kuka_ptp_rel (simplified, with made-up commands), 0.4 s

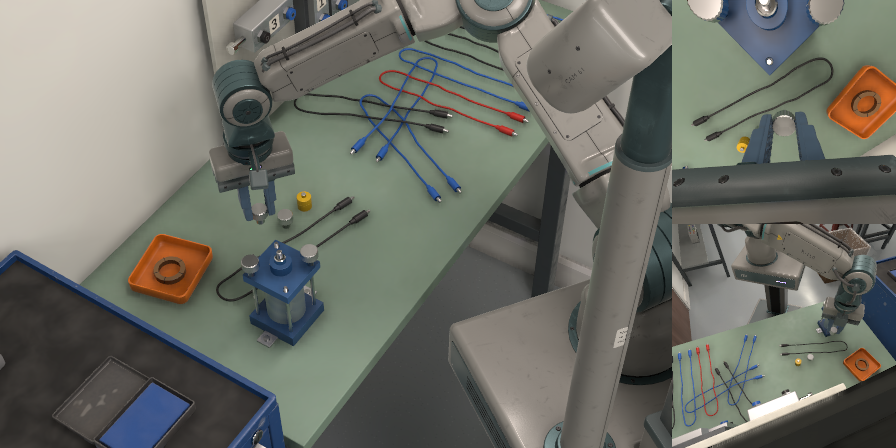R joints -6 57 67 91 -55 71 -93, 444 403 138, 0 0 -100, 5 100 0, 23. Torso joints 513. Base. Camera -678 629 1336, 65 -20 -74, -34 -94 -5

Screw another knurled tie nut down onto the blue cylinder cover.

PTP_REL {A1 3.02, A2 1.09, A3 9.32, A4 4.20, A5 -2.85, A6 5.26, A7 -39.23}
GRIP(0.0)
